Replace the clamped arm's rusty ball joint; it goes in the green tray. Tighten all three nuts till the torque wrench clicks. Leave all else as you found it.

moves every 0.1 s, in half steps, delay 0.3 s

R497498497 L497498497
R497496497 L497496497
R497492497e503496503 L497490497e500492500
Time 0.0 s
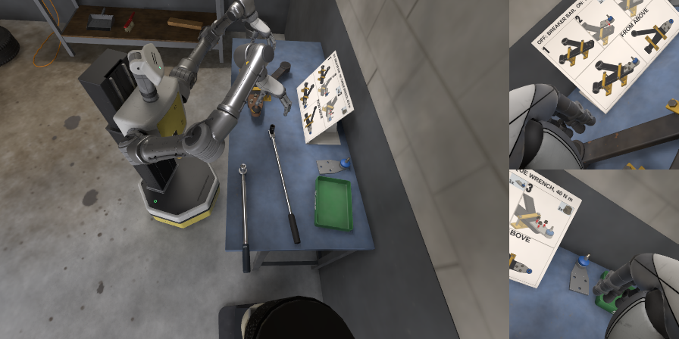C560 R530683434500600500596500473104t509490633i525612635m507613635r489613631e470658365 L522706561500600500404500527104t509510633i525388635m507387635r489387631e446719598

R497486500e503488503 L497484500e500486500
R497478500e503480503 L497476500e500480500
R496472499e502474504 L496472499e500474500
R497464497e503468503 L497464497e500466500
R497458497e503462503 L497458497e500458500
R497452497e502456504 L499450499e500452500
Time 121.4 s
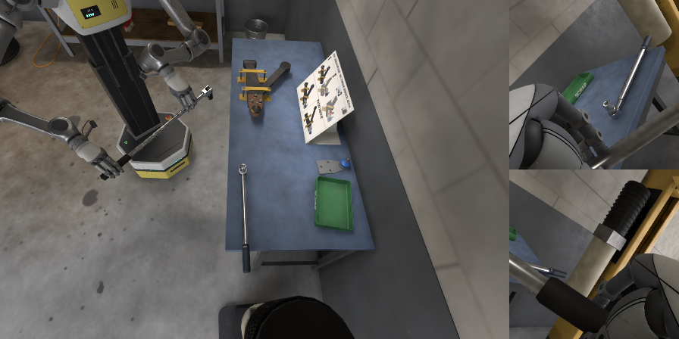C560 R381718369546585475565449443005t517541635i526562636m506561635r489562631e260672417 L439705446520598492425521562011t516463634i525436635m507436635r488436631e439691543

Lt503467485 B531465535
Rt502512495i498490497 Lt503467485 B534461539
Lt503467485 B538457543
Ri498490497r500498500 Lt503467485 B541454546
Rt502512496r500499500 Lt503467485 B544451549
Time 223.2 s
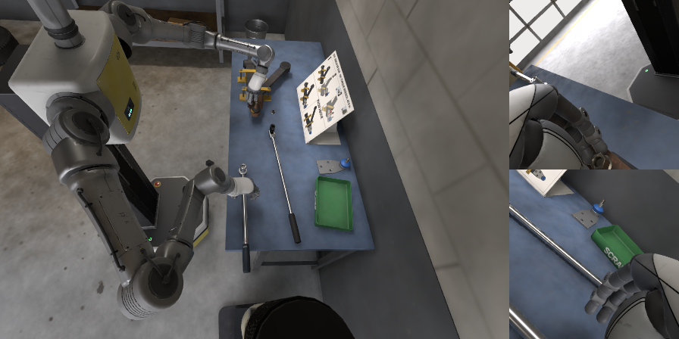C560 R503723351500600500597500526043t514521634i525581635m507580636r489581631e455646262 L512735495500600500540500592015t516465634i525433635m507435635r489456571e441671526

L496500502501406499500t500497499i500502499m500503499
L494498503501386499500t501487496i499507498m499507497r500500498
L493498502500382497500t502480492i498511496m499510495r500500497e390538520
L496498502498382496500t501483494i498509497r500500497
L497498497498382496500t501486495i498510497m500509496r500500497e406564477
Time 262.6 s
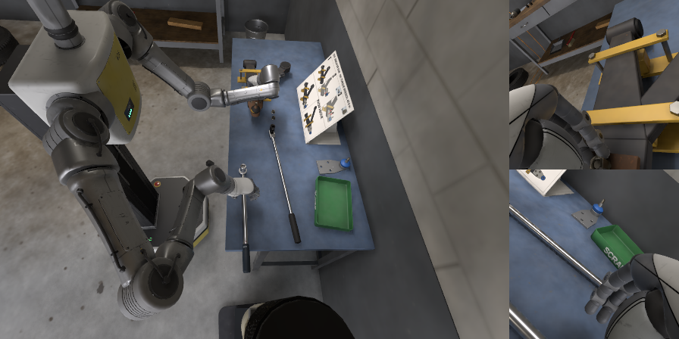C560 R504723351500600500597500526043t514521634i525581635m507580636r489581631e455646262 L517735505500600500564500423009t516462634i526438635m507435635r489453560e452698457

Lt499490497i499505498m500506497
L497500497500502500500t500497499i500502499m500502499
L497500497500504500500t500501500i500499500m500499500
L497500497500512500500
L496500499499526501500t500501500i499499500
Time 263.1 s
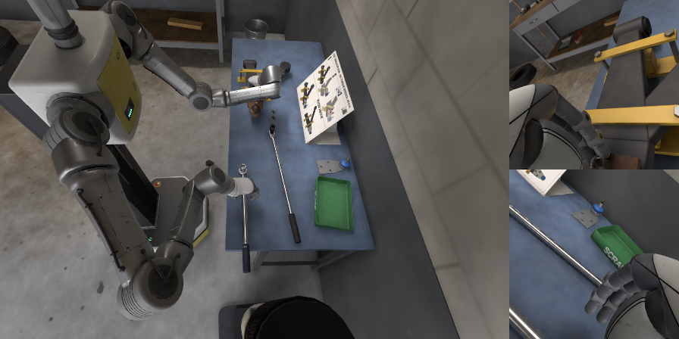C560 R503723351500600500597500526043t514521634i525581635m507580636r489581631e455646262 L517735505500600500565500424009t516462634i527438635m507435634r489453560e452698456

L497500500499560501500t500501500i500499500m500499500
L496500502499594499500t499503500i500497500m500497500
L494500500499614499500t499506500i500493500m500495500r500501503e396560534
L496500502500620500500t499506500i499492499r500501505e391552560
L497498503501620499500t500503500m500498500r500501506e389536612
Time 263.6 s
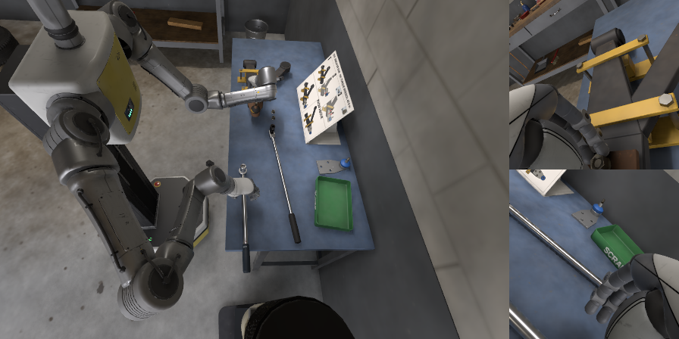C560 R503723351500600501597500526043t514521634i525581635m507580636r489581631e455646262 L517735505500600500531500405014t516465634i526436635m507433635r489453560e442705458

L497500503499620499500i499498500r500501506e392518640
L496502502497620500500i500501501r500501505
L496500502496620499500r500502504e419484624
L497498500496620499500t500496500i500499500m500501500
L496498502496620499500t501491498i500501499m500504499r500501499
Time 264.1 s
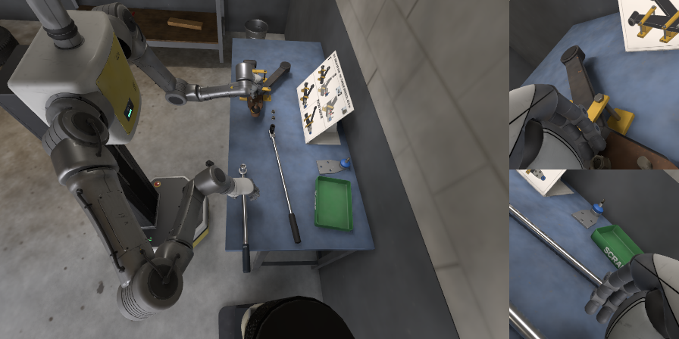C560 R503723351500600501597500526043t514521634i525581635m507580636r489581631e455646262 L517736505499600501433500426025t515469634i525428635m507429635r489455568e417713484

L497498500496620499500t501490498i500502499r500500497
L497498503496620499500t499503501i500501501m500499501r500500501
L497498503496618499500t499507501
L499498504496618499500t499507501e552406585
L500498503496618499500t499503500i501499500
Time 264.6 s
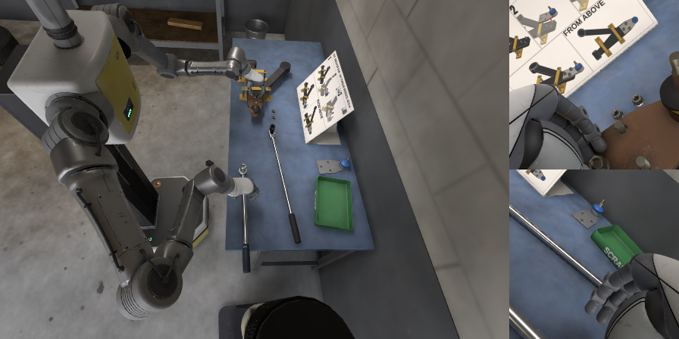C560 R503723351500600500597500526043t514521634i525581635m507580636r489581631e455646262 L517736505499600502402498522016t516464633i525431635m507432634r489456568e407698516

L500498500496620502500e600434522
L500498500496620502500t500499500i501498500
L500498497497620500500
L499498499499618501500
L499498499500612503500i500499501
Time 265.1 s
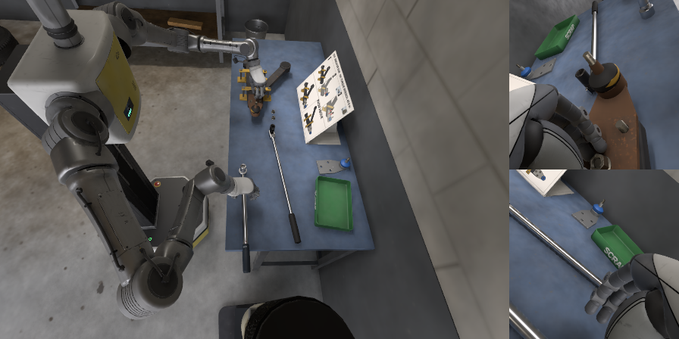C560 R503723351500600500597500526043t514521634i525581635m507580636r489581631e455647262 L517736506500600501469499595024t515470634i526430635m507430635r489457571e426679529

L499496499500574503500
hold
hold
hold
Lt500497501i500505500m500504500
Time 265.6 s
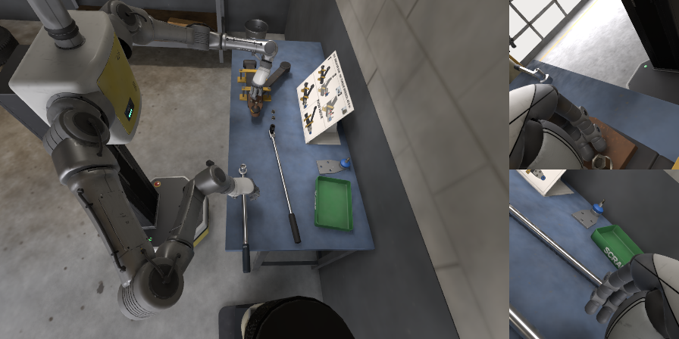C560 R504723351500600500597500526043t514521634i525581635m507580636r489581631e455646262 L517735505500600500541500591024t515469634i526429636m507429636r489457571e446671522

L499500499500498500500t501496500i500507499m500506499
Lt501495500i500508499m500506500
L497500500500496500500t501494500m500505500
L497498500500488500500t501488496i499505498m500504498r500500499
L497500500500474500500t502479492i498510496m499508495r500500497
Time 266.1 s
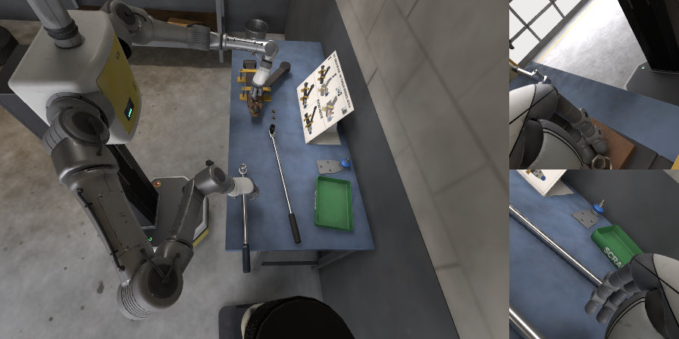C560 R503723351500600500597500526043t514521634i525581635m507580636r489581631e455646262 L517735505500600500540500591016t516467635i526435635m507435635r489457571e446671522

L497500500501440499500t502480492
L496498502501406499500t501482493m499506497r500500497
L494498500499386499500t502479492i497511496m500505498r500500497
L494498500499382499500t502478492i497512496r500500497
L496498499499380499500t502478492i497513496m500506498r500500497
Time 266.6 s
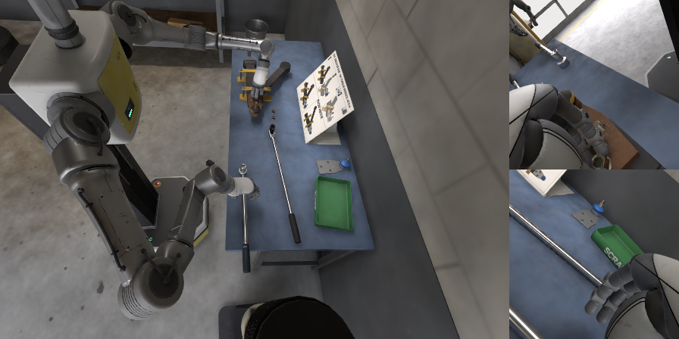C560 R504723351500600500597500526043t514521634i525581635m507580636r489581631e455646262 L517736506499600501502499600008t517462633i526436635m506439633r489457568e435675526

L494498497500382497500t501478492m500507498r500499497e402560485
L496498496500382497500t501480493i498512496r500499497
L497500494500382497500t501482493i498511496m500506498r500499497e443590427
L497500494501382499500t500484494i498510496m500504498
L497498494501380499500t500486495i497508497m500503499r500499498
